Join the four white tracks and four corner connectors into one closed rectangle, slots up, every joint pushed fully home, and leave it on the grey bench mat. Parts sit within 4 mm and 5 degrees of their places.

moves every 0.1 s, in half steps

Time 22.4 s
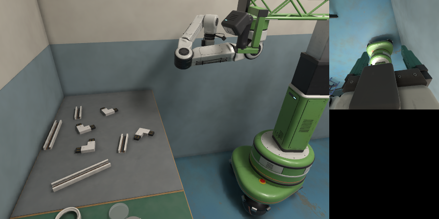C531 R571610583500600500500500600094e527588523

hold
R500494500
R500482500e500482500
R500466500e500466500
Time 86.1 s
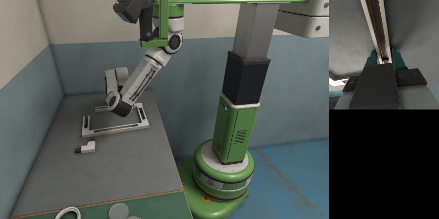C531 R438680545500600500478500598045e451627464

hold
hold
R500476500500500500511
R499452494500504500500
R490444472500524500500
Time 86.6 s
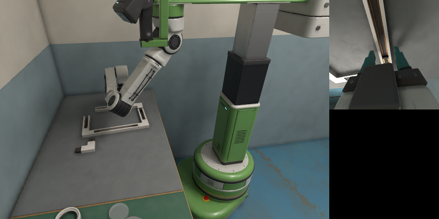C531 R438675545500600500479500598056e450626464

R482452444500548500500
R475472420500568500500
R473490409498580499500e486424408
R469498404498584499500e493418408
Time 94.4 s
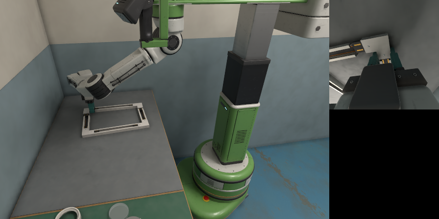C531 R387680534499600500475500597034e429603465

R505500496
R503500492
R504500488500498500500
R506500485
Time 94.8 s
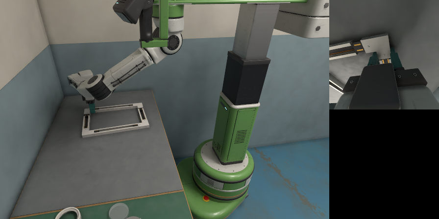C531 R388680532499600500474500597034e430604463

R505500482500498500500
R506500480
R508500478500498500500
R507500483
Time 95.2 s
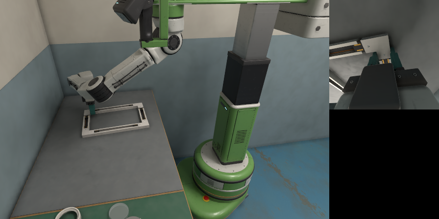C531 R389680528499600500473500596034e432604459

R504500488501498498500
hold
R502500497
hold
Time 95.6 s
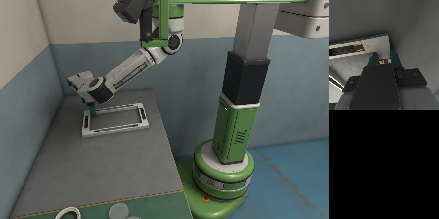C531 R390680527500600500472500596034e433605458

hold
R500500500498500499511
hold
hold
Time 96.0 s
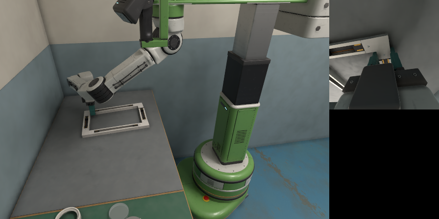C531 R390680527500600500472500596034e432605458

hold
hold
hold
hold
hold
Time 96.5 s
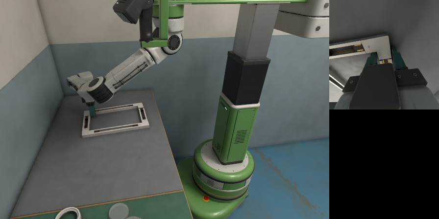C531 R390680527500600499472500596045e432605458

hold
hold
R500474500
R506452502500504500480
R528452512502526501500e493474485
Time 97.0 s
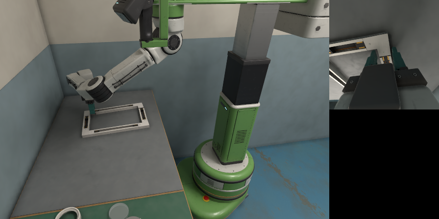C531 R390675527500600500473500596045e432603457

R556468524500550500500e494478488
R575484532500566500500e493486495
R584496536500574500500e493492503
R588498538501578498500e492490509
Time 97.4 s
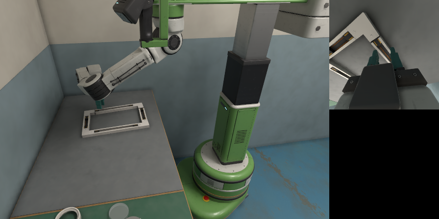C531 R404671533499600500517500599031e430599455

R588498538499578497500e487490515
R588500538498578499500e484490523
R588500538500578500500e481488528
R586498537500578500500
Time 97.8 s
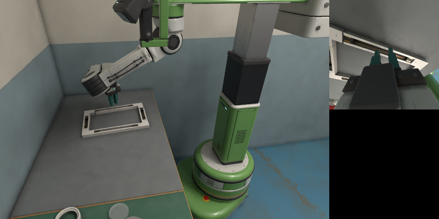C531 R423670541499600500568501573025e427597460

R588500538501578498500
R588500538501578498500
R588500538500578500500e475488561
R588500538500578500500e475486568
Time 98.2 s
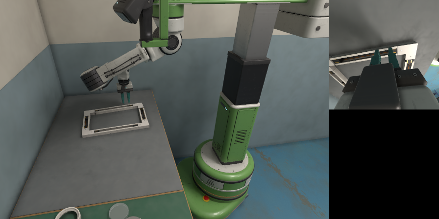C531 R441671549500600500597500524025e423595470

R587498540500578500500e480490576
R586498537500576500500e483492581
R581500534498572499500
R564500527498556499500
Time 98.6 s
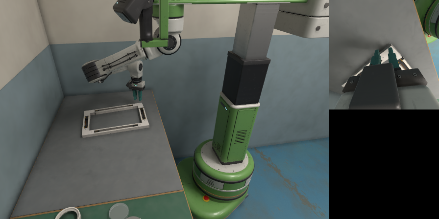C531 R459671557500600500595500468025e419593487

R542498519500538500500
R520498509501520498500
R508500503
R500500500500500500500
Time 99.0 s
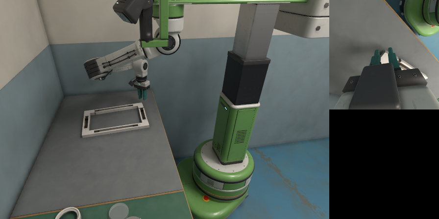C531 R465670559500600500588500452025e419593493

hold
R500502500
R499512497
R498524496500498500500
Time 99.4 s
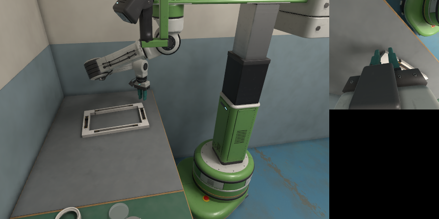C531 R465672559500600500588500452025e419593493

R497536493
R496540492500496500500
R495530489
R495514489
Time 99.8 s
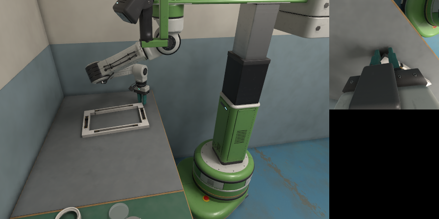C531 R464679557500600500589500454025e421597491

R495504487
R497500483500502500500e496490488
R500500483500504500500
R500500486
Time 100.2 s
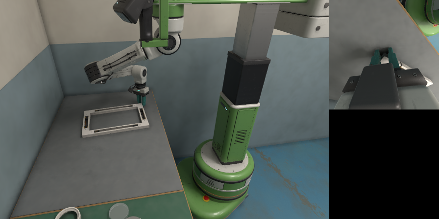C531 R464679554500600500588500453025e420596488

R501500491
R499500494
hold
hold
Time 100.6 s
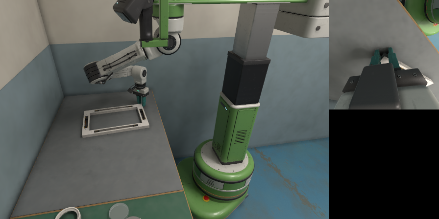C531 R464680553500600500588500452025e420596487

hold
R503496502
R505490506
R506470509
R503448507500500500540
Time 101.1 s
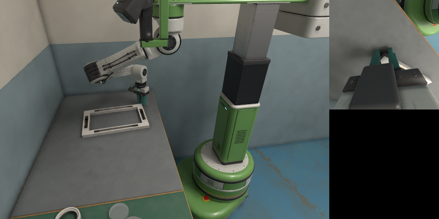C531 R464677554500600500588500452025e420595488

R491422496500500500540
R475408480500500500540e480438472
R444418454500500500540e483424430
R418438432500500500540
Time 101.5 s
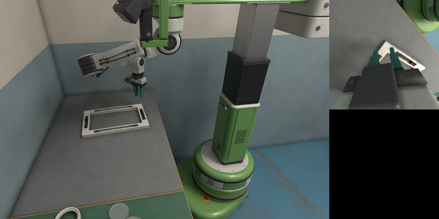C531 R459660550500600500588500452037e416583481

R403452419500500500540
R401458418500500500540
R400460416500500500539
R400460416e539434398
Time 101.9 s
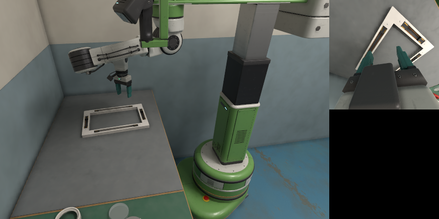C531 R438650533500600500588500452073e421569455

R400460416
R401460418
R401460418
R406462421
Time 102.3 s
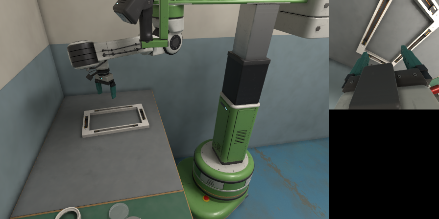C531 R417642515500600501588500452094e430558437

R425470436
R449478458e515478481
R475488480
hold
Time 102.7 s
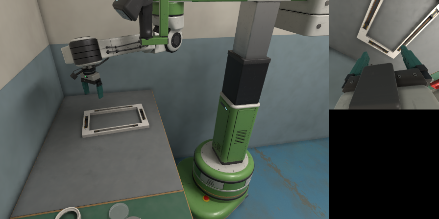C531 R405636505500600501588500452094e434554432

hold
hold
hold
R500500500
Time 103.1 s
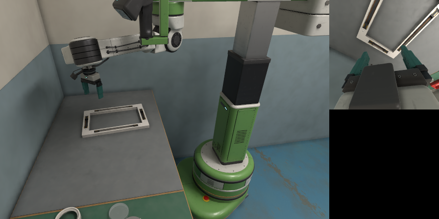C531 R405637505500600500588500452094e434554432

hold
hold
hold
hold
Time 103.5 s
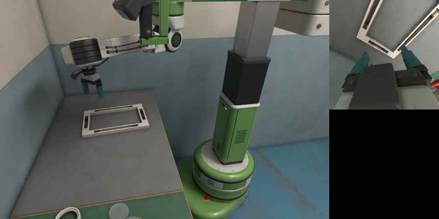C531 R405637505500600500588500452094e434554432

done
